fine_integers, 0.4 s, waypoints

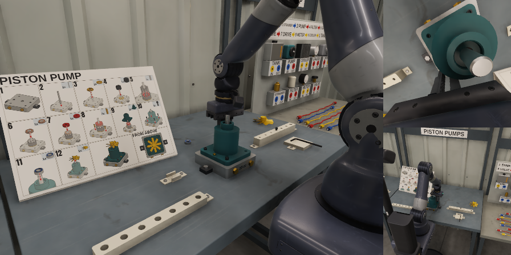R 452 -35 56, 0 0 -100, 15 99 0, 13. Base. Camera -19 519 352, 70 -62 -34, -66 -75 1
45189,-3486,5630,-2429,-31289,14,1335,0,0,0

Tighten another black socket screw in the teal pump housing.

45065,-3673,5629,-10316,-29645,5,0,3,8,-1
